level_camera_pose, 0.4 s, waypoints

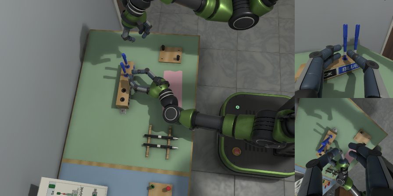R -117 925 581, -1 100 0, 84 0 54, 24, tips 0 -21 146, 12 19 146, -12 19 146. L -150 1053 477, -88 -3 48, 48 9 87, 13, tips 0 16 146, 12 -14 147, -12 -14 146. Base. Camera 1145, -8 94 34, 100 9 0
R471731395499600500584500554024t500500500i500500500m500500500 L463763369412497548548509587013t500500500i500500500m500500500 B500500500

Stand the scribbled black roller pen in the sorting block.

R492751399500600500584500554023m500499500 L470761356427489567546564561017t500502500i500498500m500497500
